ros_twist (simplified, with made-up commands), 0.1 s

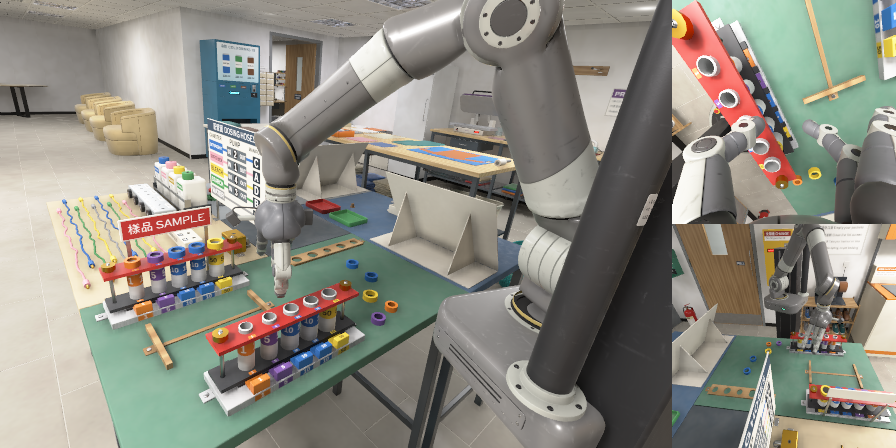R 366 410 957, -1 1 -100, 99 -10 -1, 51, tips 0 -38 176, 30 119 162, 0 36 178, -30 124 157. Base. Camera -275 549 1347, 86 -35 -37, -35 -94 8

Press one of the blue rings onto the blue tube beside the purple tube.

twist: {linear: {x: 0.174, y: -0.193, z: -0.043}, angular: {x: -0.01, y: 0.00, z: -0.35}}
gripper: {position: 0.051}
thumb: {thumb_x: 0.000, thumb_y: 0.000, thumb_z: 0.000}
index: {index_x: 0.000, index_y: 0.000, index_z: 0.000}
middle: {middle_x: 0.000, middle_y: 0.000, middle_z: 0.000}
ring: {ring_x: 0.000, ring_y: 0.000, ring_z: 0.000}
cmd_vel: {linear: {x: 0.000, y: 0.000}, angular: {z: 0.00}}
